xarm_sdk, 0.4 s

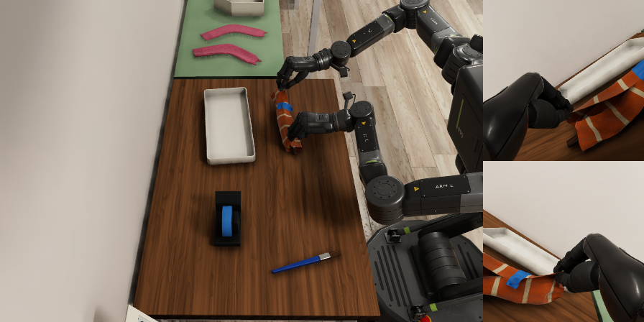R 568 -363 95, 64 23 -73, 73 11 67, 0, tips 14 40 125, 23 48 125, 4 46 125, -10 43 56, -22 42 51. L 555 -164 63, 57 -9 -82, -82 3 -57, 0, tips 14 -44 124, 23 -50 126, 3 -46 124, -10 -43 56, -22 -42 51. Base. Camera 746 867 1078, -2 -68 -74, -100 5 -1
right.set_servo_cartesian([568.1, -362.6, 94.7, 137.6, -5.9, 103.5])
right.set_gripper_position(0)
right.move_thumb(14.4, 39.9, 124.6)
right.move_index(23.0, 48.0, 125.0)
right.move_middle(4.5, 46.4, 125.0)
right.move_ring(-10.0, 43.2, 55.7)
right.move_little(-21.9, 41.9, 50.9)
left.set_servo_cartesian([554.8, -163.7, 62.6, -145.0, -3.1, -94.5])
left.set_gripper_position(0)
left.move_thumb(14.0, -44.1, 124.3)
left.move_index(22.9, -50.1, 125.6)
left.move_middle(2.6, -46.0, 124.3)
left.move_ring(-10.1, -42.6, 55.8)
left.move_little(-21.9, -41.8, 50.9)
base.move(0.0, 0.0, 0.0)

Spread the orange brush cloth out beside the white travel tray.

right.set_servo_cartesian([568.1, -362.7, 94.7, 137.6, -5.9, 103.5])
right.move_thumb(17.7, 63.3, 114.6)
right.move_index(20.2, 36.7, 119.9)
right.move_middle(5.1, 36.0, 118.9)
right.move_ring(-10.4, 42.8, 55.7)
right.move_little(-21.5, 41.9, 50.8)
left.set_servo_cartesian([554.9, -163.9, 62.5, -145.0, -3.1, -94.5])
left.move_thumb(17.9, -66.0, 114.3)
left.move_index(20.1, -38.5, 121.2)
left.move_middle(5.2, -38.1, 119.9)
left.move_ring(-10.6, -42.4, 56.1)
left.move_little(-21.5, -41.8, 50.8)
base.move(0.0, -0.1, 0.0)
